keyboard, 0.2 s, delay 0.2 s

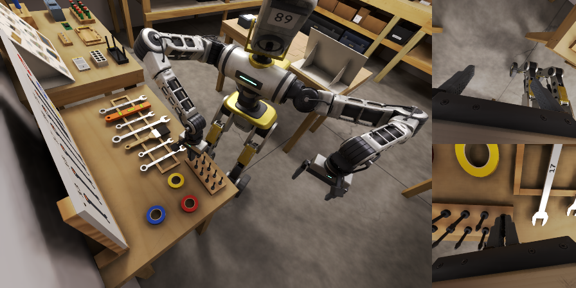R 4 711 463, -1 100 -1, -81 0 58, 7. L 413 549 280, 0 100 0, -82 0 58, 110. Base. Camera 760, 12 79 60, 99 -16 0

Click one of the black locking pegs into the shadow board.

R> a48 r32 w2 k9 e2 j6 x7
